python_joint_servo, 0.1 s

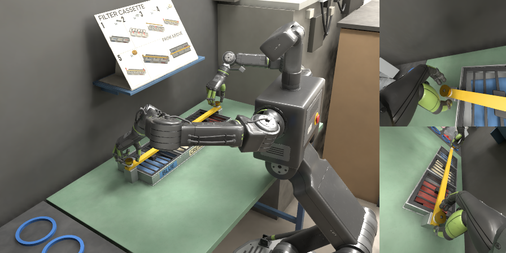R joints 79 67 -76 88 117 -72 -59, 476 -317 99, 0 0 -100, 27 96 1, 46, tips 15 16 125, 24 77 125, 7 78 125, -10 41 66, -22 39 59. L joints 111 51 -120 103 62 -71 89, 547 301 102, 0 1 -100, -86 -50 0, 46, tips 15 -16 124, 24 -77 125, 6 -77 125, -10 -41 66, -22 -39 59. Torso joints 365. Base. Camera -328 1231 915, 47 -74 -48, -86 -51 -5
right.servo_j([1.374, 1.175, -1.331, 1.538, 2.035, -1.253, -1.025])
right.gripper.move(0.046)
right.move_thumb(0.015, 0.016, 0.125)
right.move_index(0.024, 0.077, 0.125)
right.move_middle(0.007, 0.078, 0.125)
right.move_ring(-0.010, 0.041, 0.066)
right.move_little(-0.022, 0.039, 0.059)
left.servo_j([1.943, 0.891, -2.091, 1.802, 1.074, -1.234, 1.560])
left.gripper.move(0.046)
left.move_thumb(0.015, -0.016, 0.124)
left.move_index(0.024, -0.077, 0.125)
left.move_middle(0.006, -0.077, 0.125)
left.move_ring(-0.010, -0.041, 0.066)
left.move_little(-0.022, -0.039, 0.059)
torso.move(0.365)
base.move(0.000, 0.000, 0.000)

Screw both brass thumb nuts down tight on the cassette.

right.servo_j([1.373, 1.176, -1.331, 1.540, 2.034, -1.252, -1.023])
right.gripper.move(0.042)
right.move_thumb(0.015, 0.023, 0.125)
right.move_index(0.024, 0.071, 0.125)
right.move_middle(0.006, 0.072, 0.125)
right.move_ring(-0.010, 0.041, 0.065)
right.move_little(-0.021, 0.039, 0.059)
left.servo_j([1.943, 0.891, -2.092, 1.801, 1.075, -1.232, 1.558])
left.gripper.move(0.042)
left.move_thumb(0.015, -0.022, 0.124)
left.move_index(0.024, -0.071, 0.125)
left.move_middle(0.006, -0.071, 0.125)
left.move_ring(-0.010, -0.041, 0.065)
left.move_little(-0.021, -0.039, 0.059)
